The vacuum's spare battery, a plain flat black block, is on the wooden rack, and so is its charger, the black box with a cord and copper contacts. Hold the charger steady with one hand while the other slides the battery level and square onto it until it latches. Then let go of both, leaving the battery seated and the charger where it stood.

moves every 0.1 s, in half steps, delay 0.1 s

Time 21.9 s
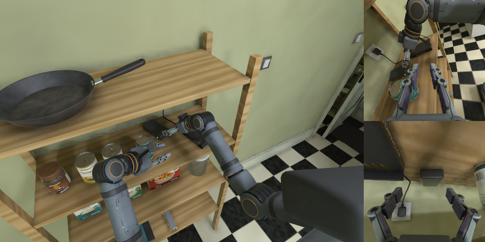C540 R486661424443562554431500428100e561651328 L483640369556546569554544428028e479664272

R433550531502494502500
R456544528
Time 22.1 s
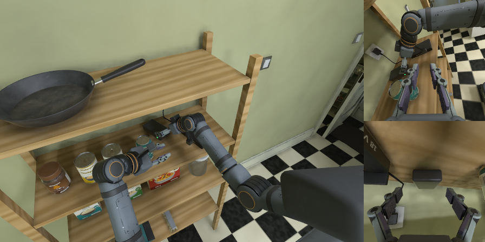C540 R478665427442562552433500426100e558646332 L482640369556546569554544428028e479664272

R472534522
R487520513
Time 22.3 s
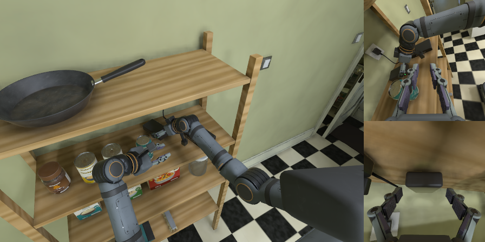C540 R474669429441562552434500425100e557641335 L482640369556546569554544428028e479664272

hold
hold
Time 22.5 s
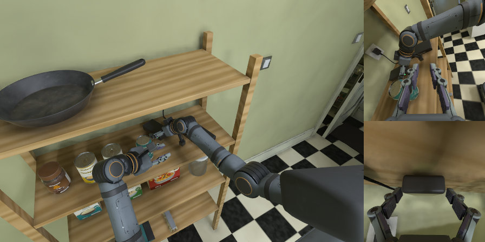C540 R471672432441562552434500425100e556637338 L482640369556546569554544428028e479664272

R504498496500500500460
R504498496500500500460
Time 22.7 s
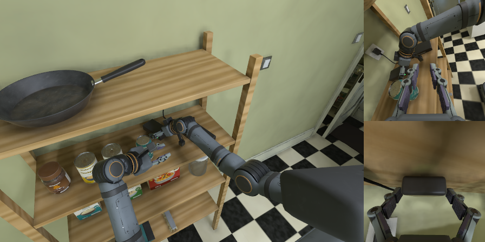C540 R471673432441562552434500425100e556636338 L483640369556546569554544428028e479664272

R504498496500500500460
hold
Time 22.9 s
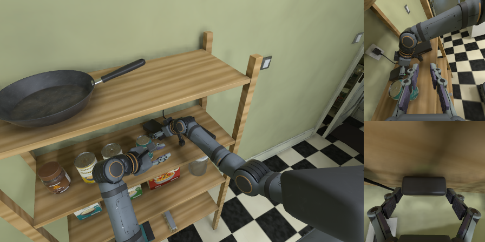C540 R471673432441562552434500425099e556636338 L483640369556546569554544428028e479664272

R502496498500500500463
hold
